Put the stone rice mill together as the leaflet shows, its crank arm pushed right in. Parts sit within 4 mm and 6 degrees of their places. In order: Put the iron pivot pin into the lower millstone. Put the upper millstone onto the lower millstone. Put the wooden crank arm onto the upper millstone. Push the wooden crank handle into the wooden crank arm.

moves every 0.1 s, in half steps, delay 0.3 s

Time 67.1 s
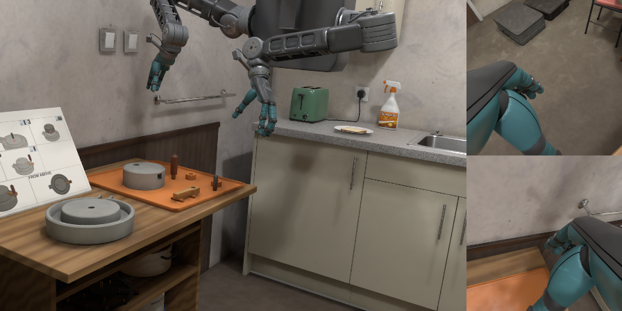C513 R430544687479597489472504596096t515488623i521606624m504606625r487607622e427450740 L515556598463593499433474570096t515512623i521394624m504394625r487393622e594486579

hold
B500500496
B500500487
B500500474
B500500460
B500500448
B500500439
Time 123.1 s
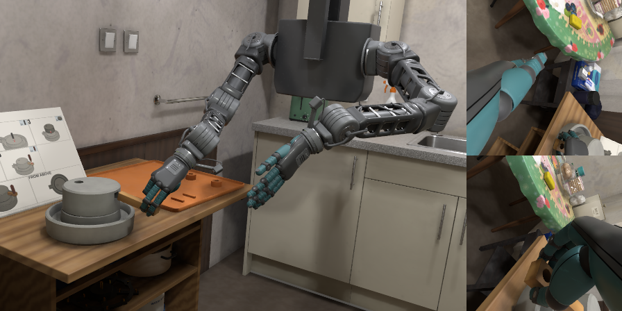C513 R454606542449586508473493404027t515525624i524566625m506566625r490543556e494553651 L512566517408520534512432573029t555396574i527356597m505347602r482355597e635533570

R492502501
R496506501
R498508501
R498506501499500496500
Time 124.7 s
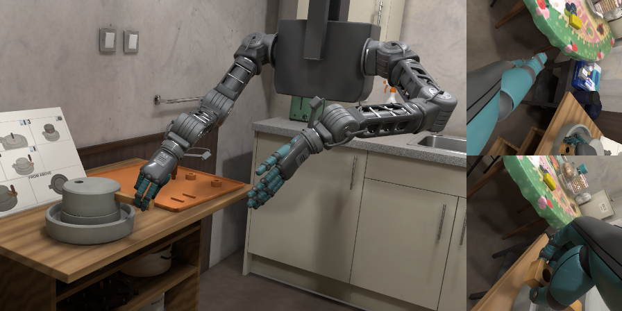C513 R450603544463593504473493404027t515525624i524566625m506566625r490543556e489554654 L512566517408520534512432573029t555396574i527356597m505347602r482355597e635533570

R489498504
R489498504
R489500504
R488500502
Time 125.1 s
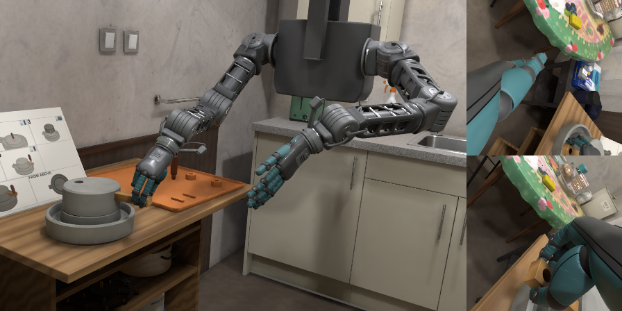C513 R448602544468595502472493404027t515525624i524566625m506566625r490543556e487554655 L512566517408520534512432573029t555396574i527356597m505347602r482355597e635533570

R489500504
R489498504
R489500504
R489500504
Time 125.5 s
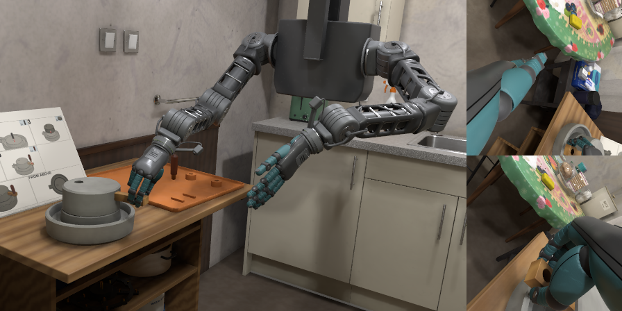C513 R446602545468595502472493404027t515525624i524566625m506566625r490543556e486553656 L512566517408520534512432573029t555396574i527356597m505347602r482355597e635533570

R489500504
R491500503
hold
hold
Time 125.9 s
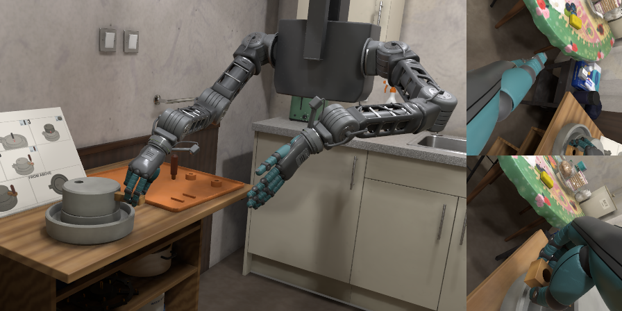C513 R444602546468595502472493404027t516525624i524566625m506566625r490543556e485553656 L512566517408520534512432573029t555396574i527356597m505347602r482355597e635533570

R498500501500500500500
Rt500523493
hold
hold
R500500500
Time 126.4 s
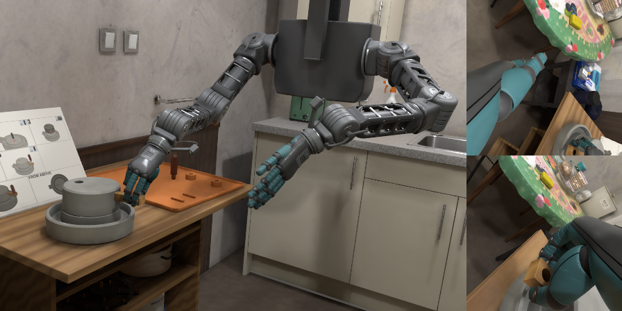C513 R443601546469595502472493404027t516525624i524566625m506566625r490543556e485553656 L513566517408520534512432573029t555396574i527356597m505347602r482355597e635533570

hold
hold
hold
Rt501517496i499491498m500492498
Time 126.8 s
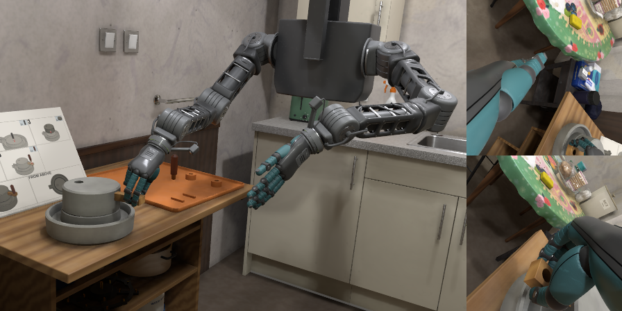C513 R444602546469595502472493404027t516525624i524566625m506566625r490543556e485553656 L512566517408520534512432573029t555396574i527356597m505347602r482355597e635533570

Rt500506499i500497499m500497499
Rt500499500i500501500m500501500
Rt500497500i500503500m500503500
R498500501t500496500i500505500m500505500
Rt500493500i500509500m500508500r500498504
Rt500496500i500506500m500506500r500497506
Rr500498506
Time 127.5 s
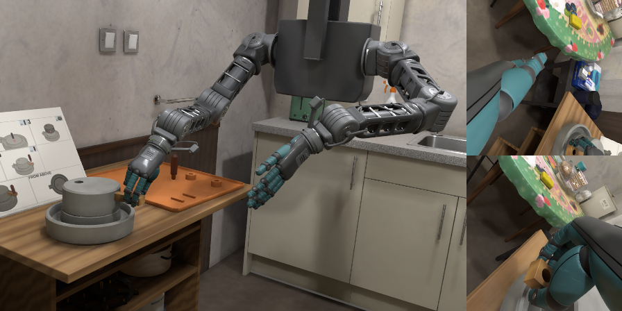C513 R443602546468595502472493404031t516522624i524568626m506568625r490543556e485553656 L512566517408520534512432573029t555396574i527356597m505347602r482355597e635533570

R500494500t499507500i500494500m500495500r500500506
R499470504t500506500i500494500m500495500
R499446517t500494500i500507500m500507500
R503446547499500498500t500489500i500512500m500511500e469526553
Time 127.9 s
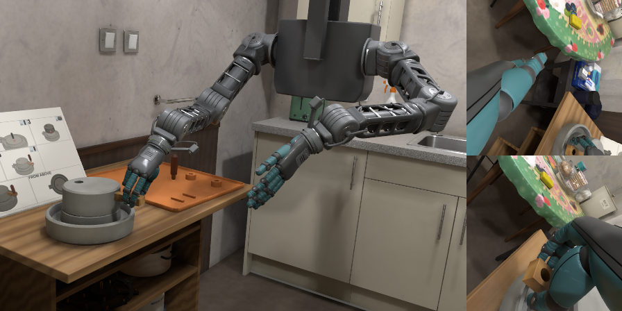C513 R443601546468595502472493404043t515517624i524575626m506575625r490540562e485553656 L512566517408520534512432573029t555396574i527356597m505347602r482355597e635533570

R510462579496500495500e464544582
R510482600496500495500
R510496604496500493500t500498500m500501500
R508500605494500494500
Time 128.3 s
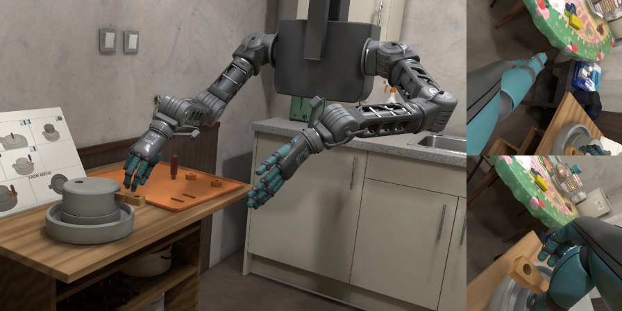C513 R444591553469595501472492404052t515514624i524581626m506581625r490541566e482556661 L512566517408520534512432573029t555396574i527356597m505347602r482355597e635533570

R507500607494500494500
R507500609496500493500
R507500607496500493500
R507500607496500493500
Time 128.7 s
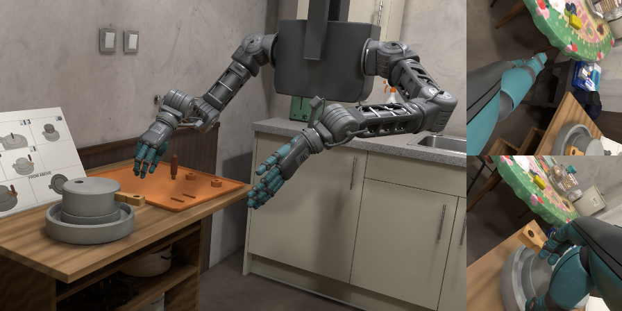C513 R445589575472596496472488405057t515511624i524583626m506583625r490541566e477566684 L512566517408520534512432573029t555396574i527356597m505347602r482355597e635533570

R507502607496500493500
R507500607494500494500
R507500607494500494500
R507500607496500493500
